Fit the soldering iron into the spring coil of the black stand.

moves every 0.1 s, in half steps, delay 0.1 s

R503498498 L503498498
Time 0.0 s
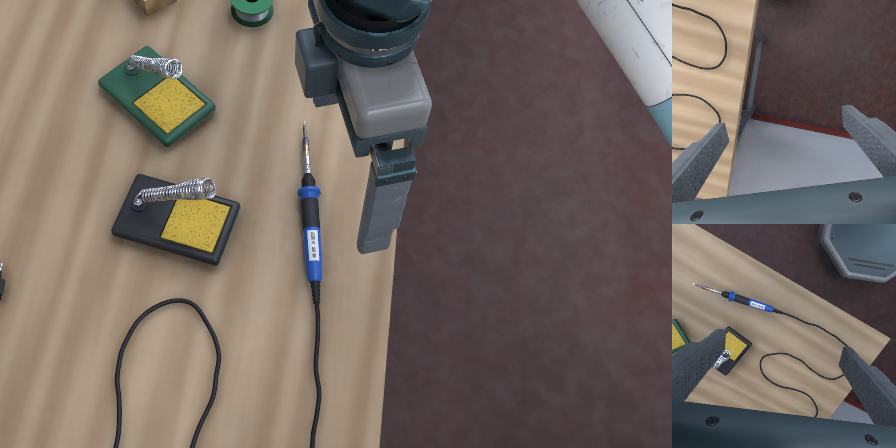C562 R513660346500600500524500403128e554631409 L473666251500600500525500403128e531622193

R503502501501504502500
R501510502502512503493
R498526508504526507500
R494544515509540511488
R494558522511552515500
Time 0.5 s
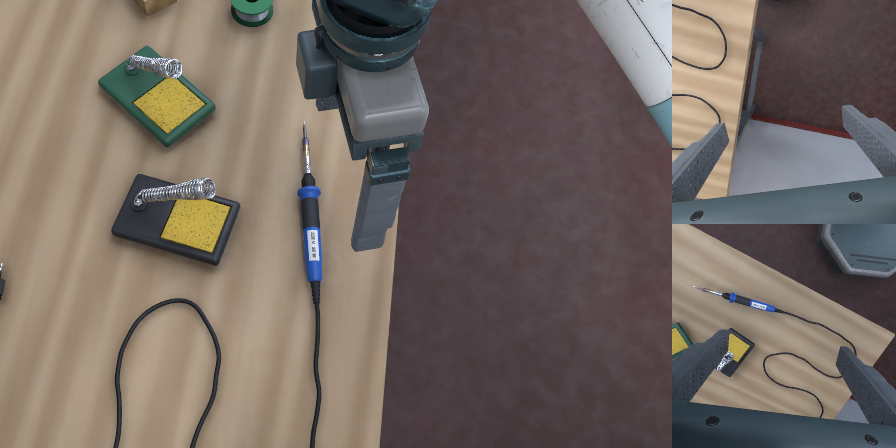C562 R513662346498600501518501402121e554632410 L473666251500600500524500403128e531622193

R490566524512558516487
R491570525512562516500
R491570525513564518487
R494570526513564518500
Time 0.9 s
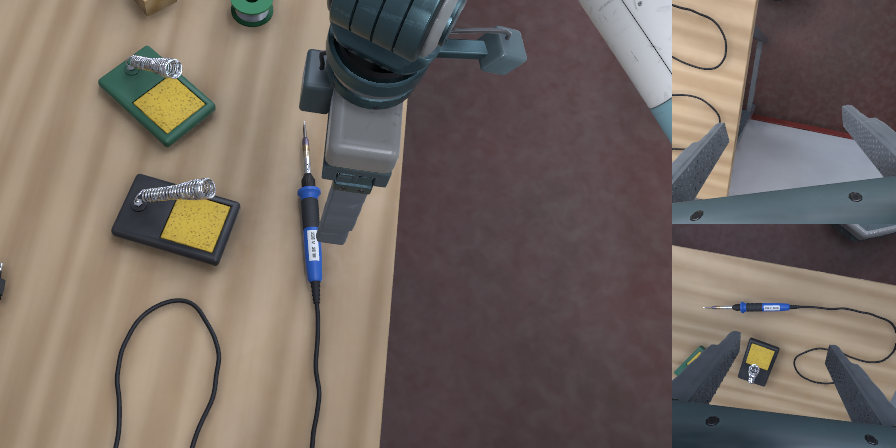C562 R511673351492599509486508401096e557637412 L473666251500600500524500403128e531622193

R494568526513562518486
R494568526513562518500
R496570525513562518486
R496570525513564518500
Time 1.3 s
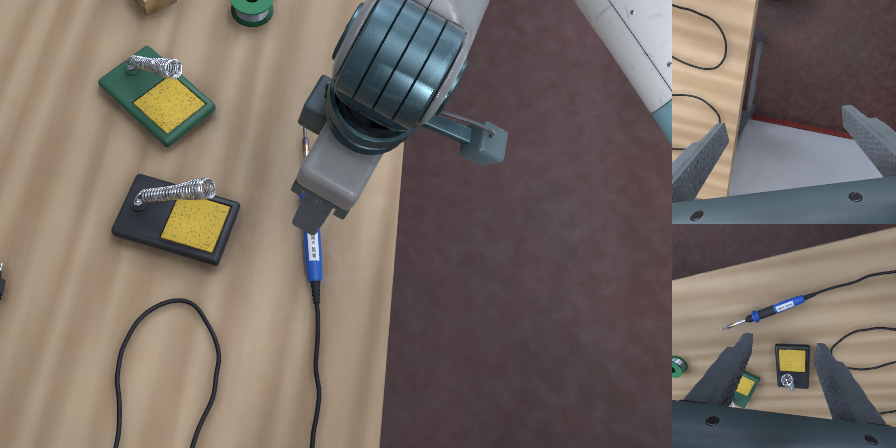C562 R510685355487597521450512414069e558640413 L473666251500600500524500403128e531622193

R498570524513564518495e488508495
R498568524513564518500
R500568525513562518500
R502568524513562518500
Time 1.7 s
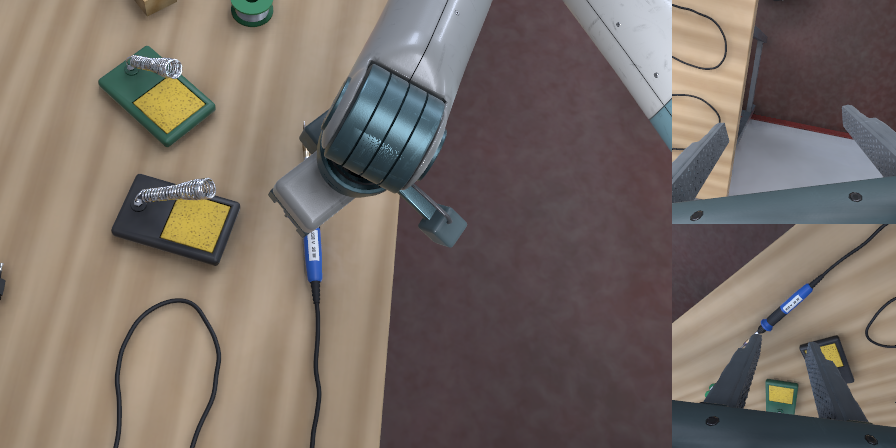C562 R509697360488594533421511440050e556642412 L473666251500600500524500403128e531622193

R502568524513562518500
R501562522510558517500
R504556519509552516500
R503542514507540512500
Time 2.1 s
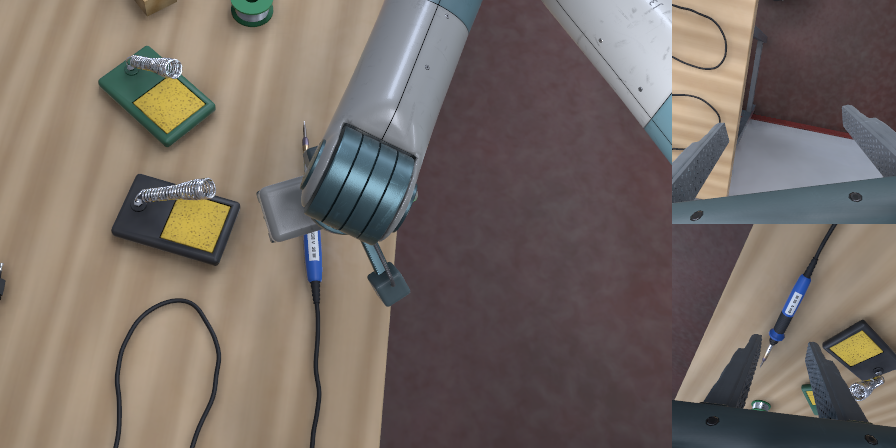C562 R509708364492590543405506469050e552645410 L473666251500600500524500403128e531622193

R505528509507528508500
R502514503503516505500
R503506501
hold
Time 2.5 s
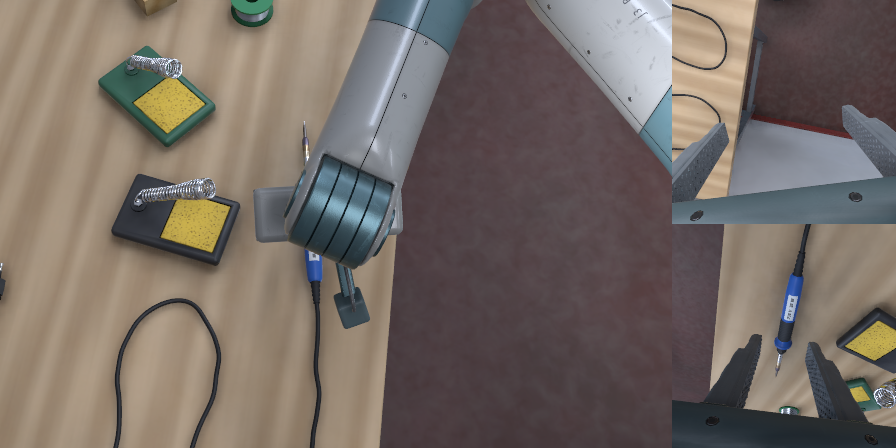C562 R509716366497588548400500493050e549646409 L473666251500600500524500403128e531622193

hold
hold
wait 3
R505494497
hold
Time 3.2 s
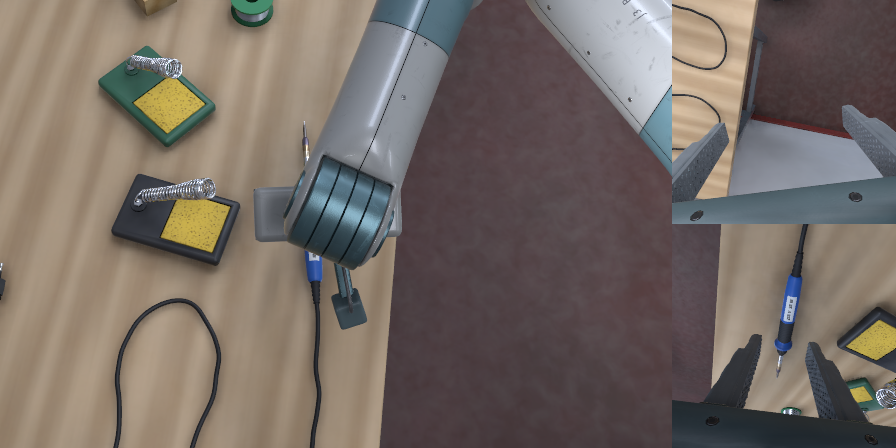C562 R509716366497588548400500494050e550646409 L473666251500600500524500403128e531622193

hold
hold
R502500499
R501518502
R499538507500500500493
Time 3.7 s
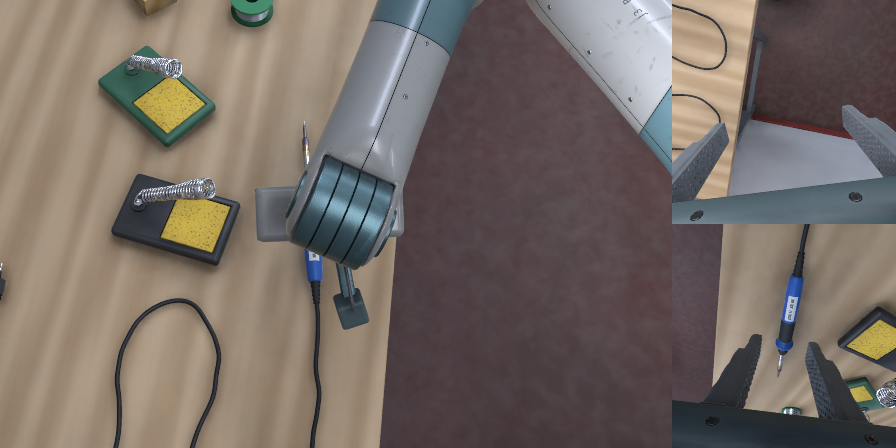C562 R509716366497588548400500494050e550646409 L473666251500600500524500403128e531622193

R500558512
R499566514500500500497e499512498
R500558512
R500540509
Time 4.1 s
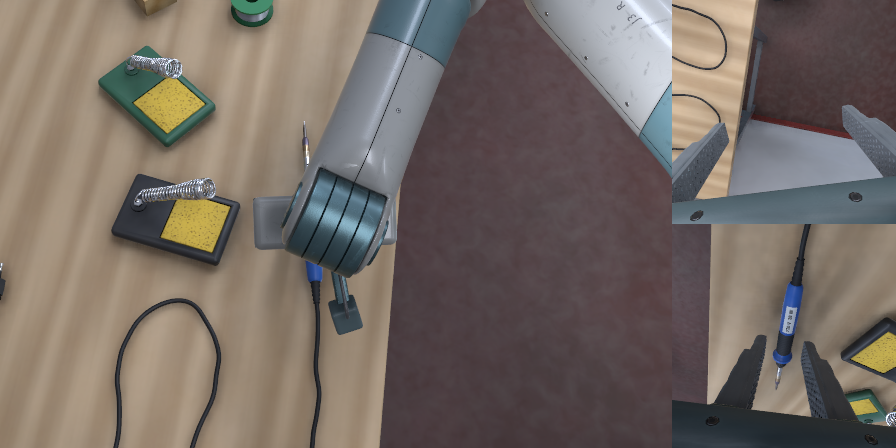C562 R509724368497588548400500494040e550649409 L473666251500600500524500403128e531622193

R500520504
hold
R502500499
R503498498501500502460
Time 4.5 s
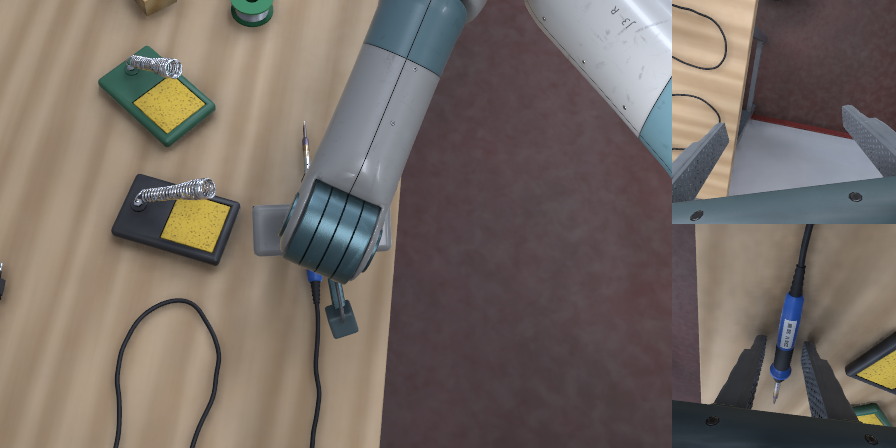C562 R508730369497588548400500494040e550649409 L473666251500600500524500403128e531622193

hold
hold
hold
hold
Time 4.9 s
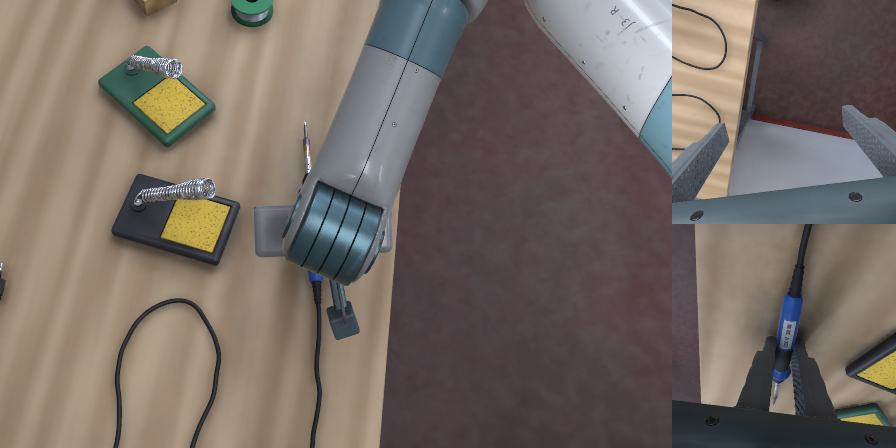C562 R509730369497588548400500494018e550650409 L473666251500600500524500403128e531622193

hold
R503478496499498498500
R505454493498496497500
R515422482492482493500
R526400474483468486500
R535388464478454481500
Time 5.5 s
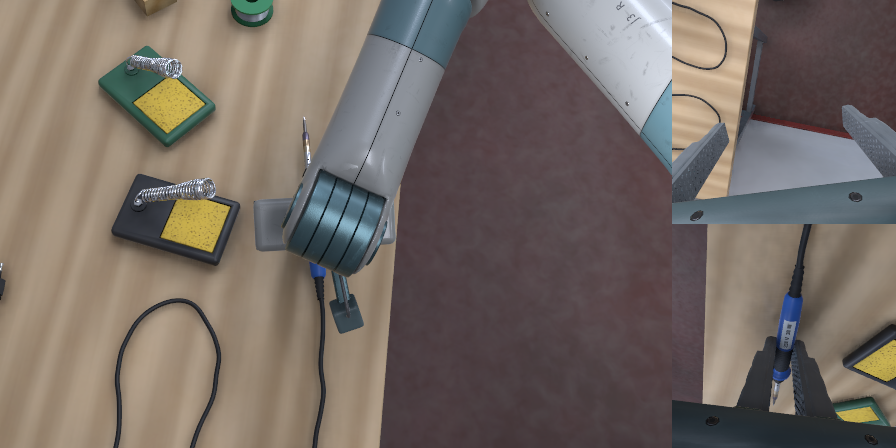C562 R509724368497588547400501490018e551648410 L473666251500600500524500403128e531622193

R537388461474448478500
R533396456473444476500
R527404455473444476500
R518412455472444475500
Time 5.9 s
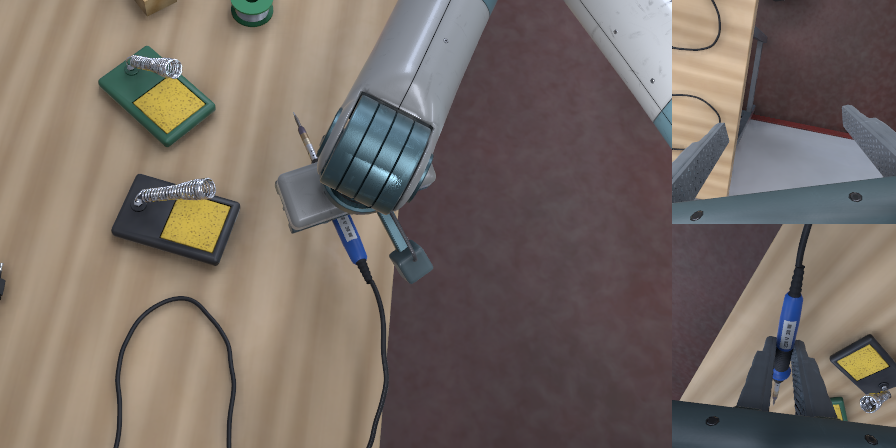C562 R514708363495594534406508466018e559646414 L473666251500600500524500403128e531622193

R511420459472444475500
R504428466470444476500
R497438474471444477500
R489448485471444477500
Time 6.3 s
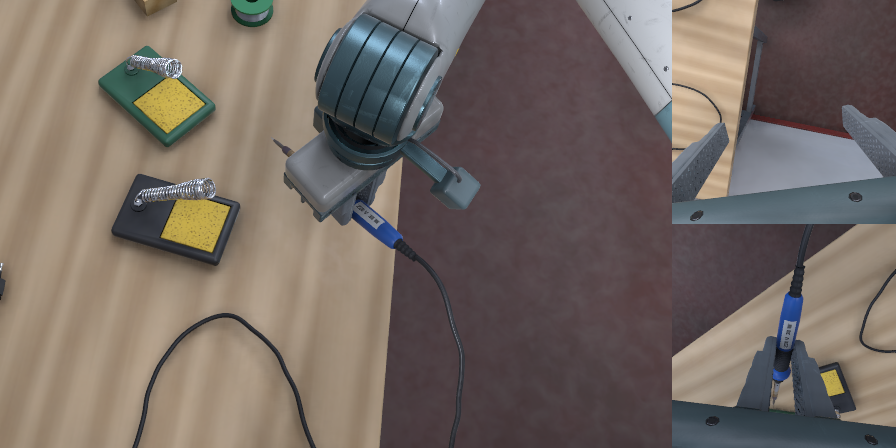C562 R516692355502599515427511433018e561643415 L473666251500600500524500403128e531622193

R484456495473444476500
R480466509474448478500
R478476517476452481500e496492497
R480488521481464487500
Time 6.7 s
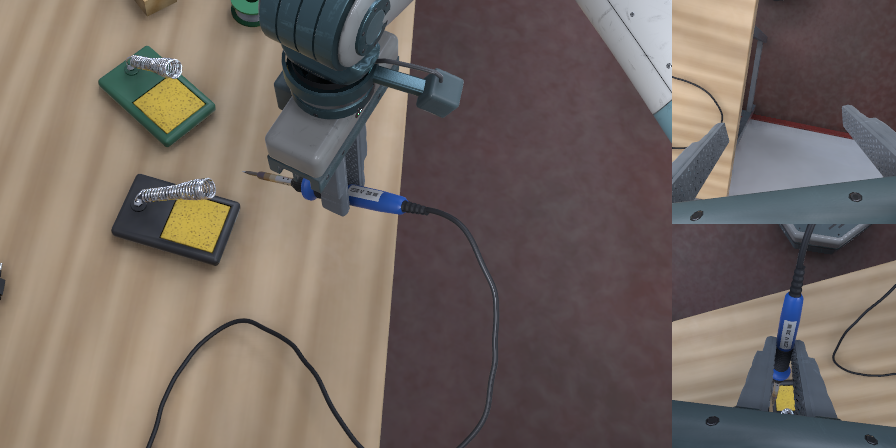C562 R514684354513599500454506411018e560642414 L473666251500600500524500403128e531622193

R482496517489476492500
R490500510495488496500
hold
hold
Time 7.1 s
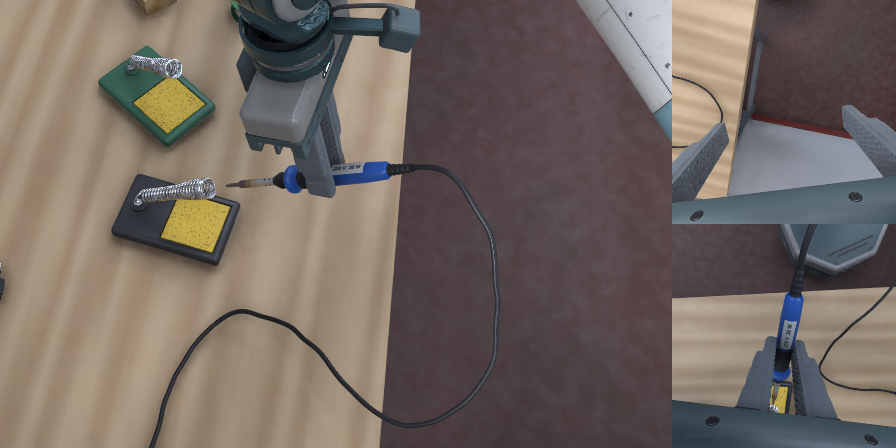C562 R510683357519598494469500405018e559642414 L473666251500600500524500403128e531622193

hold
hold
hold
R496502500
R488508502500498500500
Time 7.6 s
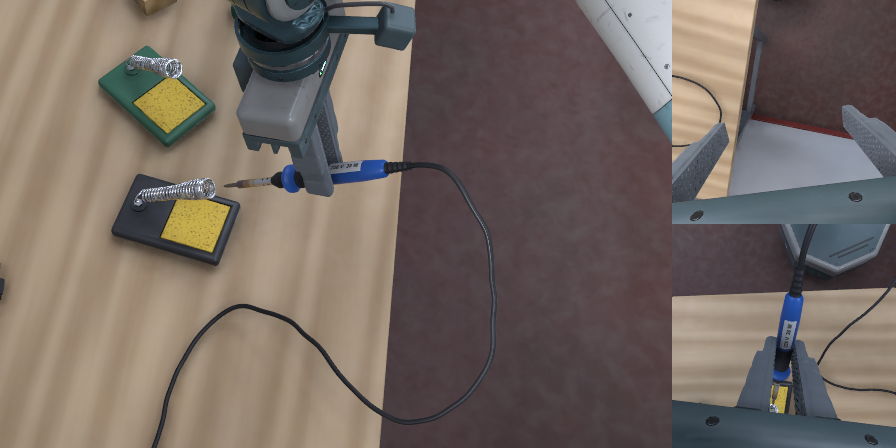C562 R510684358520598494470500404018e559642414 L473666251500600500524500403128e531622193

R474518508499498498500
R465528511
R455536514
R452540516
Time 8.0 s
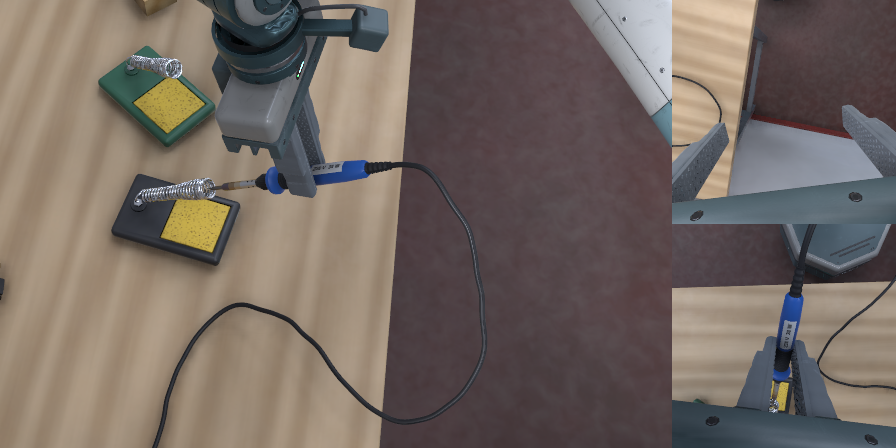C562 R505687359521598494471500404018e558642413 L473666251500600500524500403128e531622193

R451540514
R451540514
R456536511
R460532511
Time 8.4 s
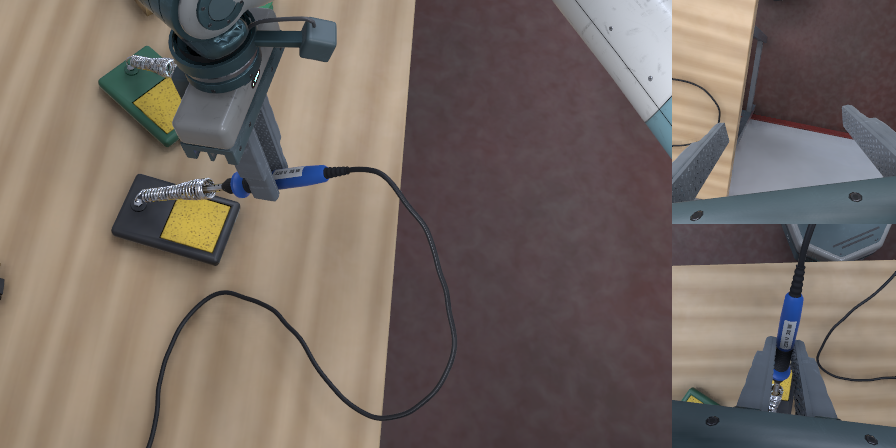C562 R496695362521597494471500404018e554642411 L473666251500600500524500403128e531622193

R468526509
R474520508
R482512505
R489506501
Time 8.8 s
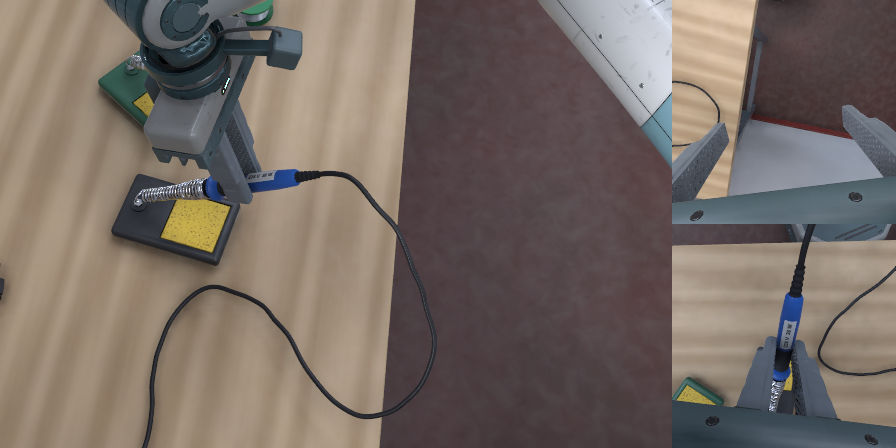C562 R490700364521598494471500404018e551643409 L473666251500600500524500403128e531622193

hold
hold
R502498499
hold
hold
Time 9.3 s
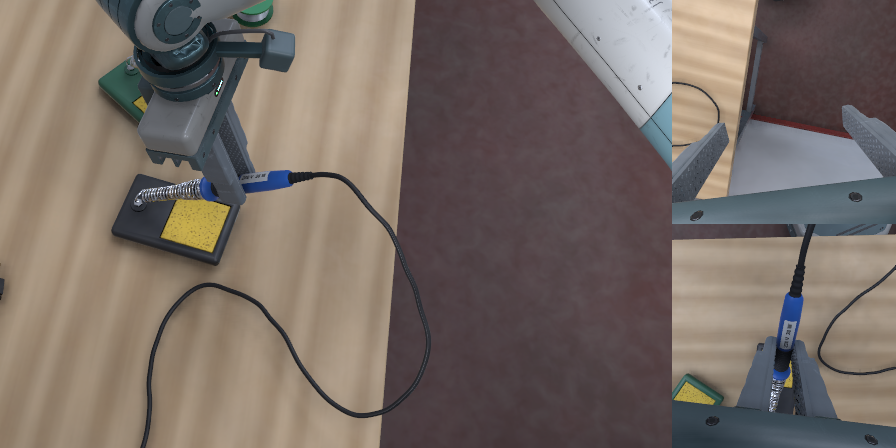C562 R489700364521598494471500404018e550643409 L473666251500600500524500403128e531622193

hold
R502498499500500500532
hold
hold
hold
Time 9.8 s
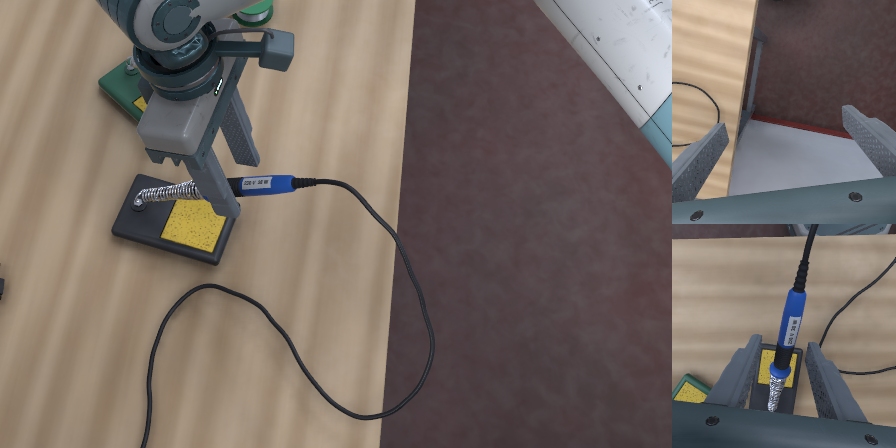C562 R489701364521598494471500404050e550643409 L473666251500600500524500403128e531622193

R502486499
R497466499
R491438500
R486410503e479466482
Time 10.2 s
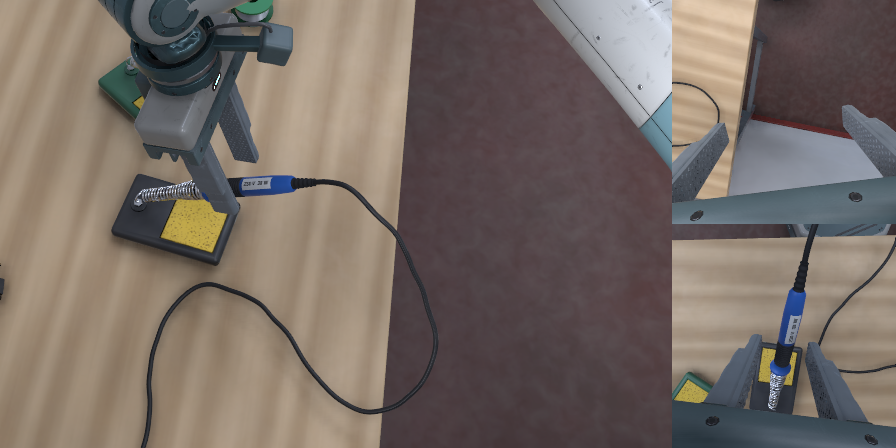C562 R489698364521598494471500404050e550642409 L473666251500600500524500403128e531622193

R484390504
R486378503
R495378498e480450477
R504386495e487434477
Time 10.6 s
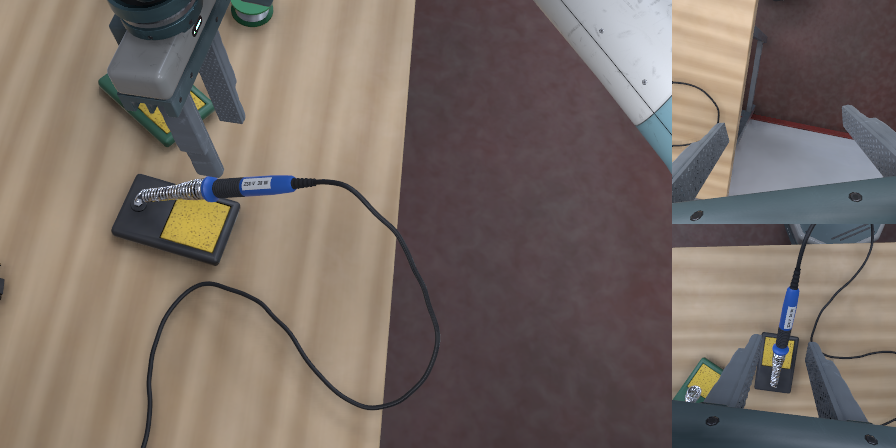C562 R486680365521598493471500404050e547637406 L473666251500600500524500403128e531622193

R512398493e501424481
R517418493e506432485
R518442492e508450491
R513468495
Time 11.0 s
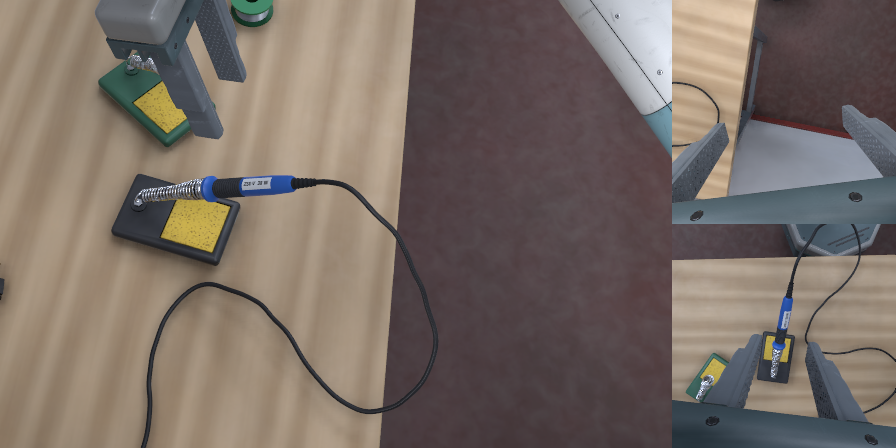C562 R487664364521598494471500404050e546625403 L473666251500600500524500403128e531622193

hold
hold
hold
hold
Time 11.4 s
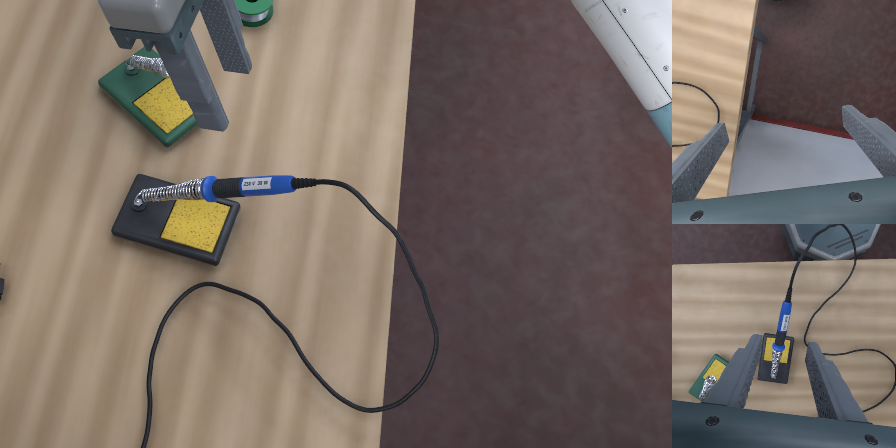C562 R488661364521598494471500404050e547622403 L473666251500600500524500403128e531622193

hold
hold
hold
hold
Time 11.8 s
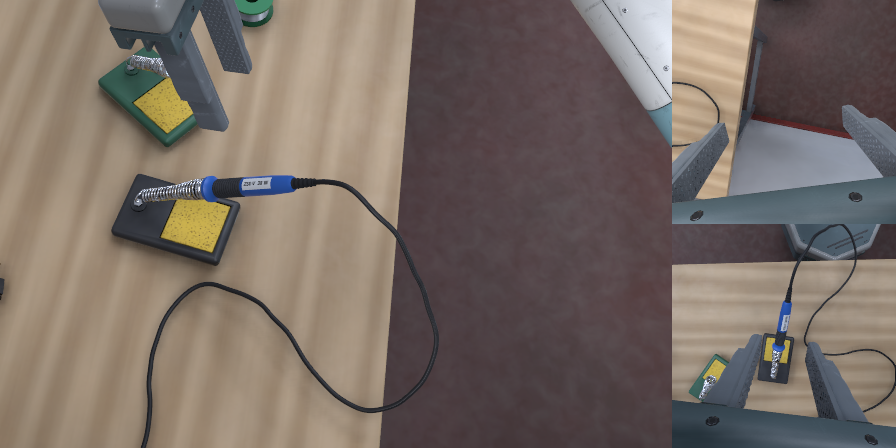C562 R488661364521598494471500404050e547622403 L473666251500600500524500403128e531622193

hold
hold
hold
hold
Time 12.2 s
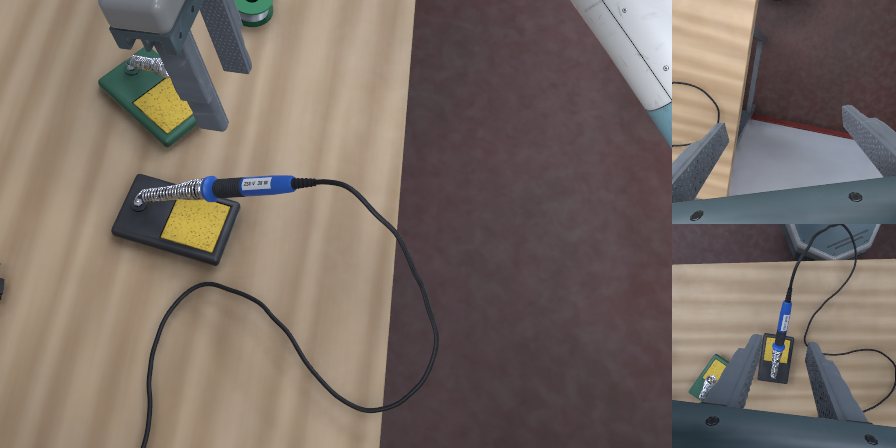C562 R488661364521598494471500404050e547622403 L473666251500600500524500403128e531622193

done
